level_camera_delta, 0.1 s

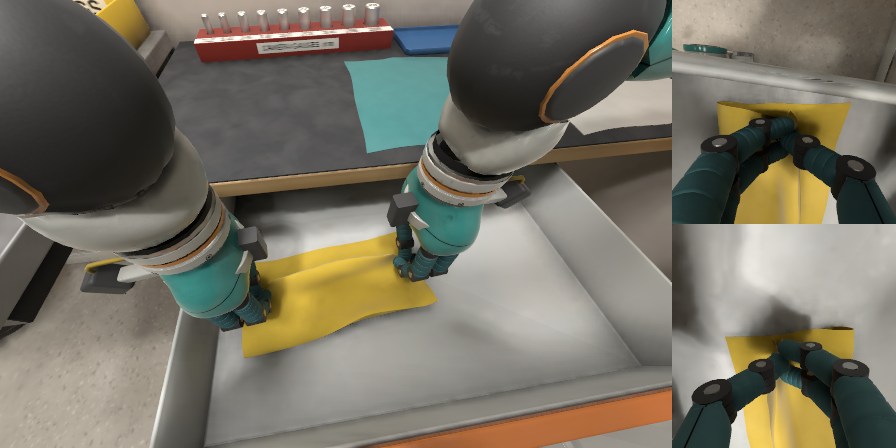R 96 279 127, 1 100 0, 21 0 -98, 0, tips 0 -4 144, 12 3 147, -12 3 146. L -100 278 75, 0 100 0, -23 0 97, 0, tips 0 5 145, 12 0 145, -12 -2 146. Base. Head -8 57. Camera 1028, 0 84 54, 100 0 0

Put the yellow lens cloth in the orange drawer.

R500502502500500500500t500531478i500473483m500476486 L500502501500499500500t500467477i500523486m500526484 B500500500
